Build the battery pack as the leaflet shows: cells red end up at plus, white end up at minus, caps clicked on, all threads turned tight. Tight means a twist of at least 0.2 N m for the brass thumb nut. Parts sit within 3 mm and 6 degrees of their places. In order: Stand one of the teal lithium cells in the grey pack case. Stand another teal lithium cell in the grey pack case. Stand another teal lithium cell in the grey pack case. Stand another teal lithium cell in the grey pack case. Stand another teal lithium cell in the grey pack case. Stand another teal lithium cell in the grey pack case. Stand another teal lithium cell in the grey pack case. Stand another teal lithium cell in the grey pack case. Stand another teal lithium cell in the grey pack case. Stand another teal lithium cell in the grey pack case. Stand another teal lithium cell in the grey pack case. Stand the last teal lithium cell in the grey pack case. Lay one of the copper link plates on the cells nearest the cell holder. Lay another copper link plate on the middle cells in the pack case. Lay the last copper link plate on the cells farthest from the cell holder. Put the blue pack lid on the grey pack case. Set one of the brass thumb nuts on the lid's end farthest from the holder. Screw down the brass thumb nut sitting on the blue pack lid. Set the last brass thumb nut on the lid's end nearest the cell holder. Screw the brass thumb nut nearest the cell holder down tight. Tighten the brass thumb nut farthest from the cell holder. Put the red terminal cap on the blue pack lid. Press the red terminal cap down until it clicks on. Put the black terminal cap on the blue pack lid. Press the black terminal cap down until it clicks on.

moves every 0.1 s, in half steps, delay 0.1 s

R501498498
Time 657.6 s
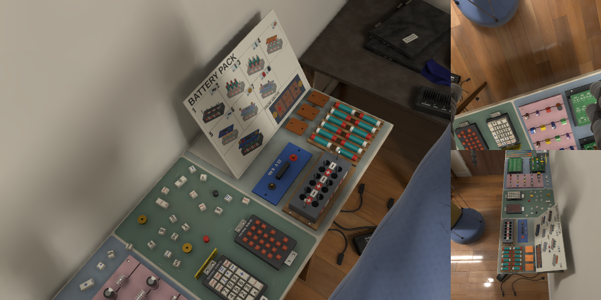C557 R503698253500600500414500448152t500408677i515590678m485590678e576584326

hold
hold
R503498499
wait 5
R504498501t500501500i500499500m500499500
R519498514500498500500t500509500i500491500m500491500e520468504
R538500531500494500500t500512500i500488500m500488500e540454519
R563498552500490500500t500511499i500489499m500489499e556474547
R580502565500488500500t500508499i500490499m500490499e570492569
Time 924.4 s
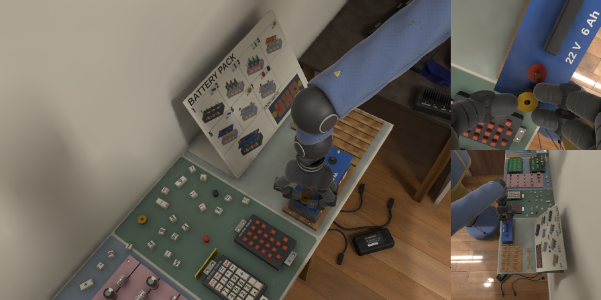C557 R529748372500600500596500473015t500479659i515517660m485517659e613613416

hold
hold
R499502497500518500500
R499502497500540500500
R501504498500564500500
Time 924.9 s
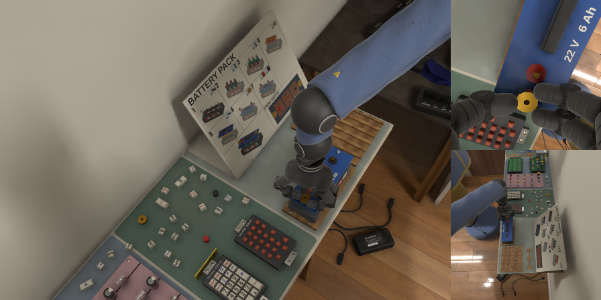C557 R529748372500600500592500460015t500479659i515517660m485517659e614614416

R501504498500584500500e512514502
R501502498499592502500
R501502498499594502500e515514500
R501502498500590500500
R501502498500584500500
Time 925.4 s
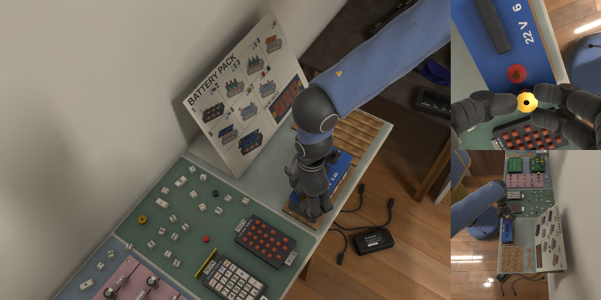C557 R529748372500600500532500405015t500479658i515517660m485517659e615616417

R501502498500564500500
R503502499500542500500e504506499
R501502498500522500500
hold
hold
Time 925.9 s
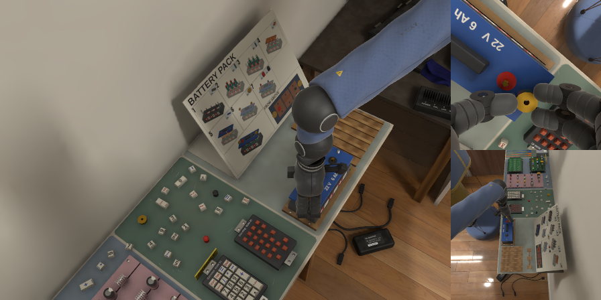C557 R529748372500600500498500400015t500479658i515517660m485517659e616617417

Rt500505498i500495499m500496499
Rt500502499i500498499m500498499
Rt500499500i500501500m500501500
Rt500498500i500502500m500502500
R501502496t500497500i500503500m500503500
hold
R501498496t500498500m500502500
Rt500499500i500502500
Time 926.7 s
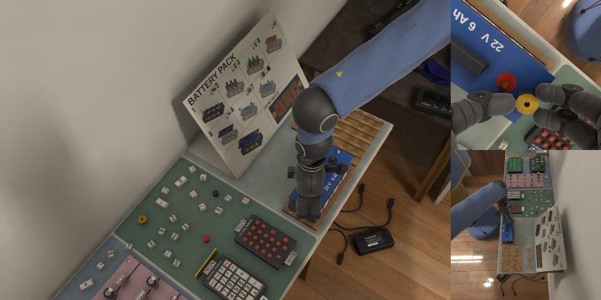C557 R530749372500600500498500400022t500476658i515520660m485520659e616618417

Rt500501500
Rt500501500m500501501
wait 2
R499496497501498498500m500501500
R499496497503480499500
R499498497502458501500
R499498496500434500500
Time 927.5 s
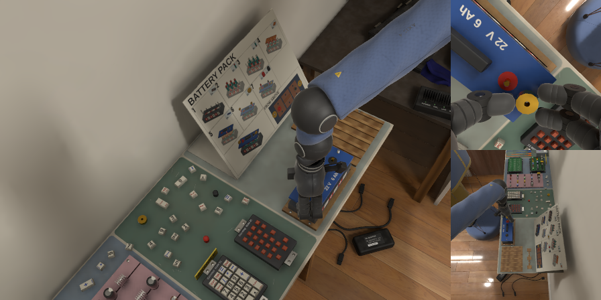C557 R530749372500600500514500401023t500477658i515522660m485522660e616617417

R499498496500414500500e501492498
R497498497500406500500
R497498497500404500500
R497496495500404500500e500490500
R499496496502404501500
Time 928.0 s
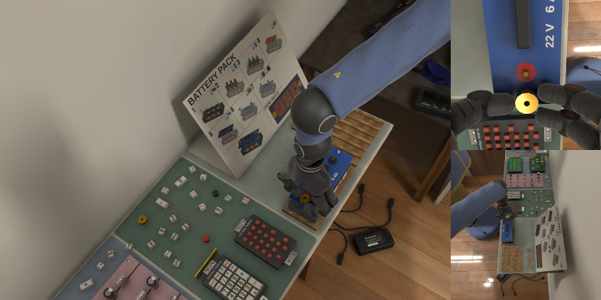C557 R529749372500600500580500440023t500477658i515522660m485522660e615616416

R499496496502404501500e499490497
R501500496500406500500
R499498496500406500500e501492498
R499496496502404501500
R499496496502404501500
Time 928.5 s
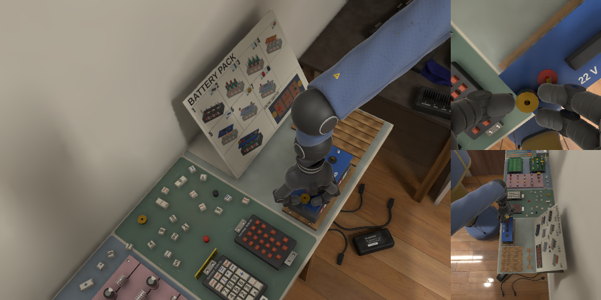C557 R529749371500600500594500535023t500477658i515523660m485522660e612611416

R500498500500404500500e501490498
R501500498501404498500
R501498496500404500500
R501496496500406500500e504492499
R503496497500406500500
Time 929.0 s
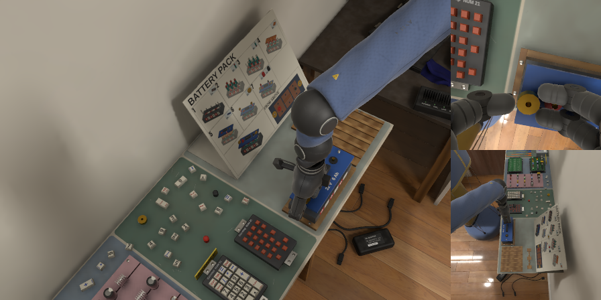C557 R530749371500600500530500596023t500477658i515522660m485522660e611608415

R501496496502404501500
R501498498500420500500e503494497
R501498498500444500500
R501498498500470500500m500501501
hold
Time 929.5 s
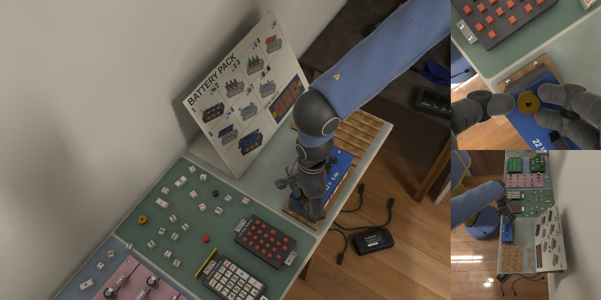C557 R530749371500600500468500595023t500477658i515522660m485522660e610606415

R499498497500498500500
hold
Rt500501500m500499500
Rt500505500i500496500m500495500
hold
Rt500504500i500496500m500495500
Rt500498500i500496500m500499500
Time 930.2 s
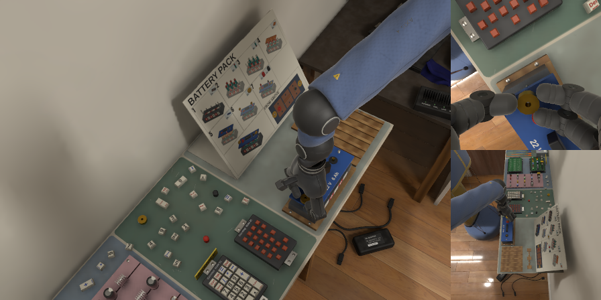C557 R530749371500600500466500594016t500480659i515519660m485519660e611606415

Ri500496501
Ri500499501
Rt500503499i500499499m500497499
Rt500505498i500498498m500496498
R501496496500512500500t500503499i500499499
R501496498500532500500t500503499i500498499
R501498498500556500500m500496498e521540507
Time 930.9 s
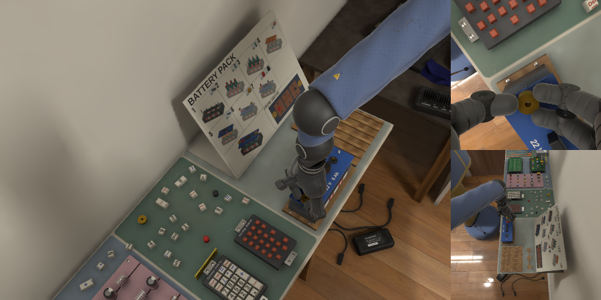C557 R530749371500600500473500596015t500480658i515517660m485517660e611607415

R499496497500576500500t500504498
R499496497500584500500i500497498m500495498
R499498497501590498500t500505497i500496498m500495497
R499498497500594500500
R499496497500596500500m500495497e510514501
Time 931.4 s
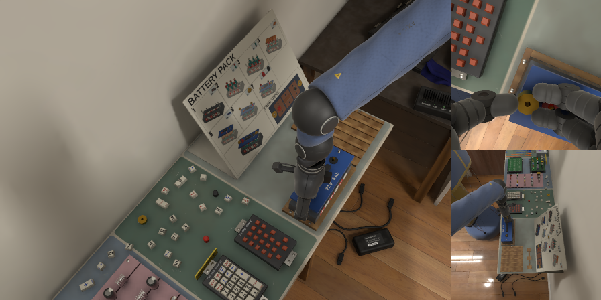C557 R530749371500600500538500592014t500480658i515516660m485517660e613613416

R499496497500596500500t500506497i500495498m500494497
R499496497500596500500e506510502
R499496497500596500500
R499498497500594500500
R499498497500594500500e510512501
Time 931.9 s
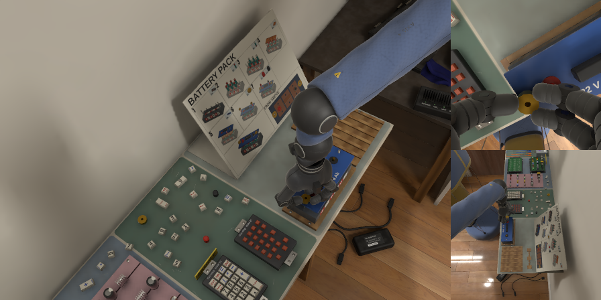C557 R529749372500600500599500517013t500481658i515516660m485517660e615617417

R499496497500596500500
R499496497500596500500
R499498497500594500500e510512501
R499498497500594500500
R499496497500596500500e508504501
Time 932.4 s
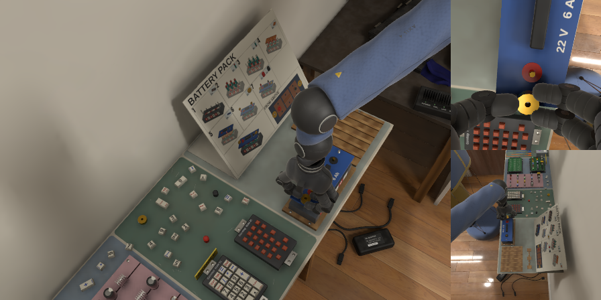C557 R530749372500600500580500440013t500481658i515516660m485517660e616619417

R501496498500594500500e504492499
R501498498500592500500
R499498497500592500500e510508501
R501496498500594500500
R501496496500596500500e513512500
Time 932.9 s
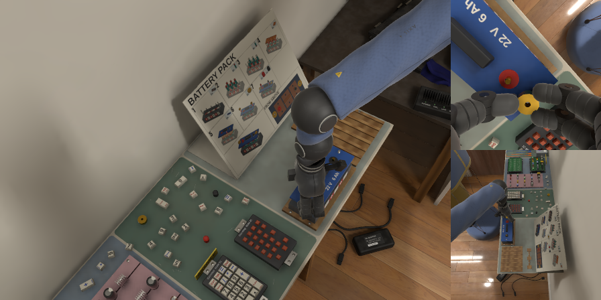C557 R530749372500600500494500400013t500481658i515516660m485517660e617620417

R501498496500596500500
R501496496500596500500e510508501
R501498496500596500500
R499498496500594500500
R499496496502596501500e510512501
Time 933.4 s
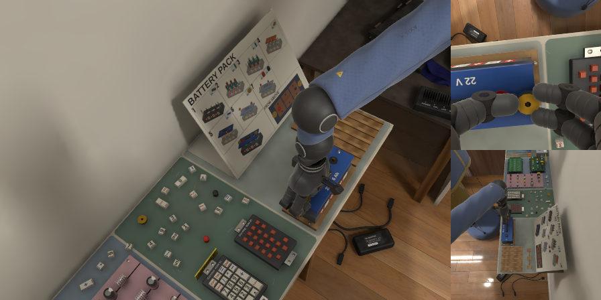C557 R530749372500600500422500437013t500481658i515516660m485517660e618622417

R499496496502596501500
R499496496500594500500e510506501
R499498496500596500500
R499498496500596500500
R499496496500594500500e513512500
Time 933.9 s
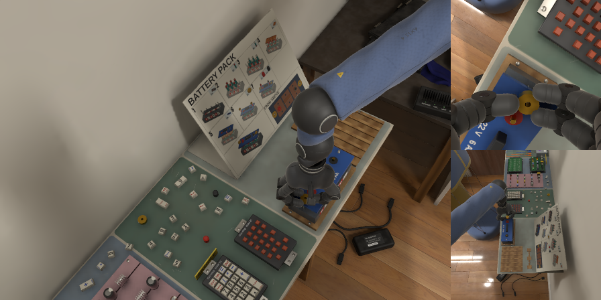C557 R530749372500600500405500532013t500481658i515516660m485517660e619626418

R501498496500576500500
R501496496500552500500
R501496496500528500500
Re503498499
hold
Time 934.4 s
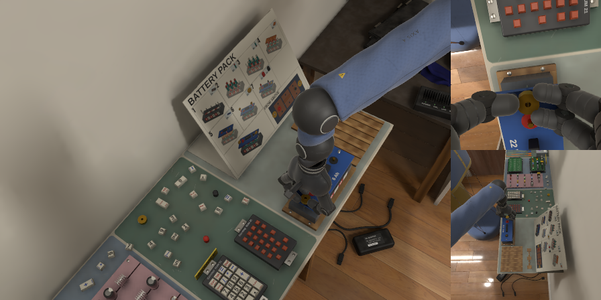C557 R530749371500600500434500575013t500481658i515517660m485517660e619627417

R499496497502500501500
hold
Rt500504499i500496499
Rt500502500i500498500m500497499
Rt500499500i500501500m500501500
Rt500498500i500502500m500502500
Rt500497499i500504499m500503499
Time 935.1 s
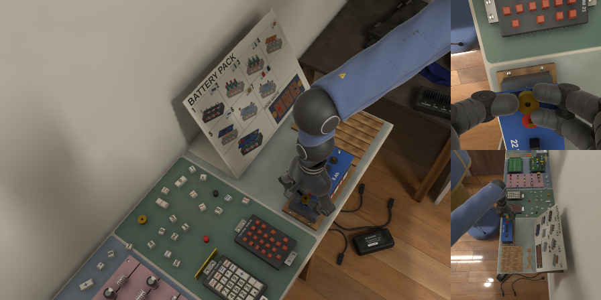C557 R530749371500600500434499575015t500480658i515517660m485518661e619626417

Rt500497500i500504500m500503500
Rt500498500i500503500m500503500
Ri500502500
R501498496
R501498496500486500500i500501500
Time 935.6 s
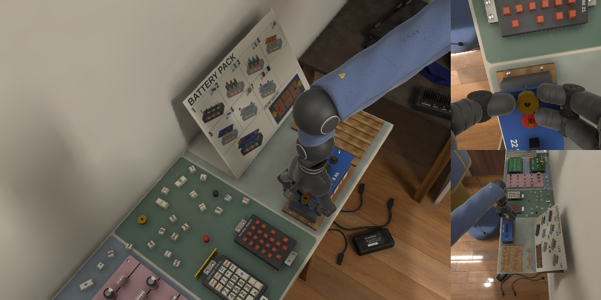C557 R530749371500600500434499575022t500477658i515521660m485522660e619626417

R501498498500466500500
R500496500500442500500t500500501
R501496498501422498500e502490501
R501496498501412498500
R499498497500410500500
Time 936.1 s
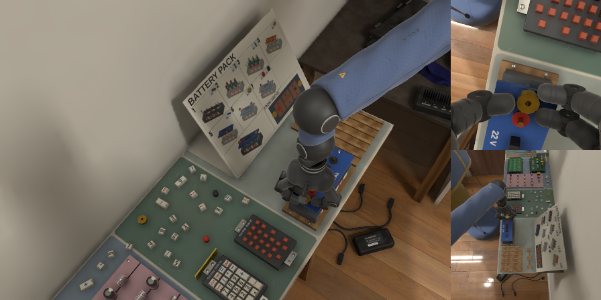C557 R530749372500600500403500526023t500477659i515522660m485522660e619625417

R499498497500408500500e504496499
R500496500502406501500
R500496500502404501500e504492499
R500498500500406500500
R498498499500406500500e499492497
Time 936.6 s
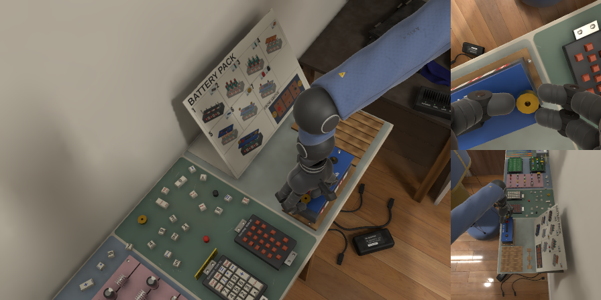C557 R530749372500600500420500441023t500477659i515522660m485522660e618623417

R499498497500404500500
R496498499500404500500
R498500499500404500500e501494498
R499498497502404501500t500499500
R499496497502406501500
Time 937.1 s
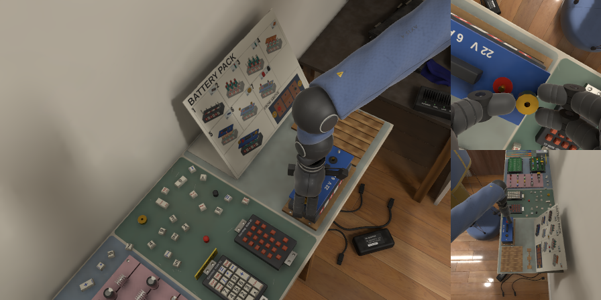C557 R530749372500600500499500400023t500477659i515522660m485522660e617620417

R497496497500406500500e498490499
R497496495500404500500
R497496495502404501500
R499498496502406501500e499494497
R499498496501404498500
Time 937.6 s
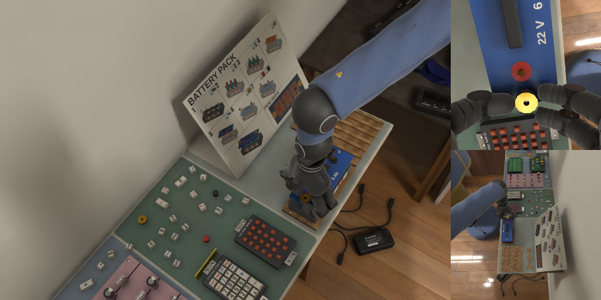C557 R529749372500600500572500431023t500476658i515522660m485522660e616618417

R499498496501404498500
R499496497500406500500e503492499
R499496496500406500500
R499496496500404500500e501490498
R499498496500404500500
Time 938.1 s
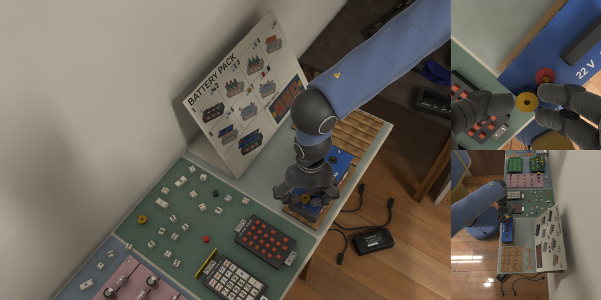C557 R529749372500600500599500515023t500476658i515522660m485522660e614615416

R501498498502406501500e504492499
R501500498500406500500
R499498497500404500500e504492499
R501496496500404500500
R502496494500404500500e503490499
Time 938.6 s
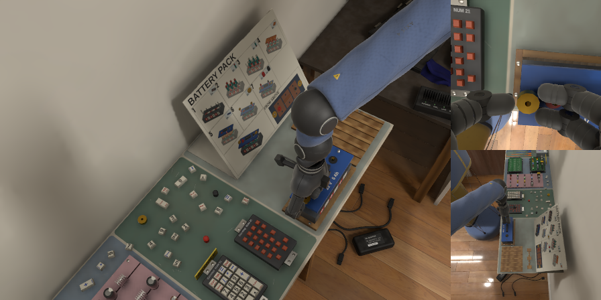C557 R530749371500600500540500592023t500476658i515522660m485522660e612611416

R501498496500406500500
R501498498500408500500
R501498498500428500500m500501500e504496499
R501498498500452500500
R501498498500476500500
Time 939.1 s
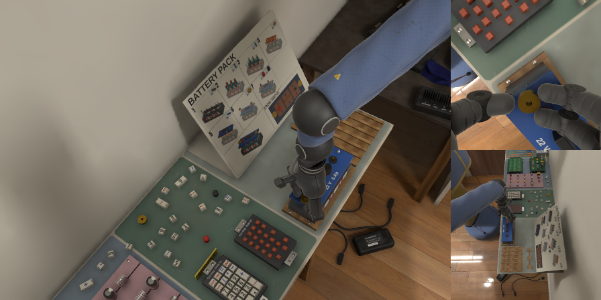C557 R530749371500600500469500595023t500476658i515522660m485521660e612609415

hold
hold
Rt500503500i500497500m500497500
Rt500505500i500495500m500495500
hold
Rt500504500i500501500m500501500
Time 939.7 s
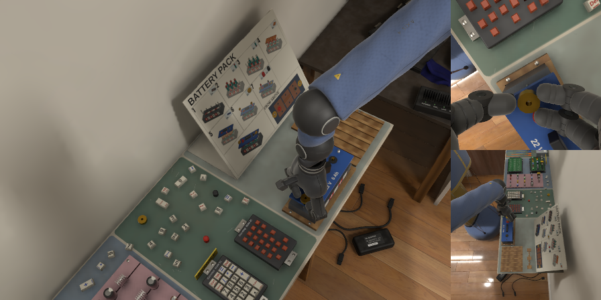C557 R530749371500600500466500594019t500479658i515520660m485520660e612609415

Rt500500499i500499499m500499499
Rt500502498i500497498m500496498
Rt500504496i500494497m500494497
R499496497502516501500t500505497
R499496497502538501500t500505498i500494498m500494498
R499496497500564500500m500495498e508506501
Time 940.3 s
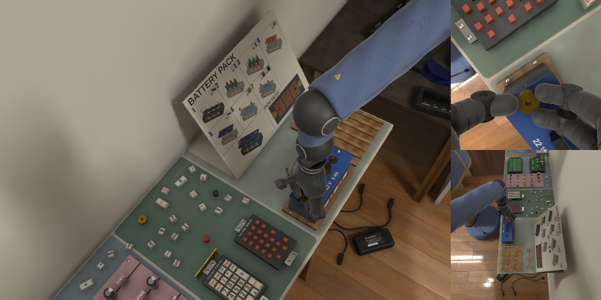C557 R530749371500600500475500597016t500480657i515519659m485518659e612609415

R499496497500586500500
R499496497500594500500t500506498m500495498e510512503
R499496497500596500500
R499498497500596500500e510514503
R499498497500596500500
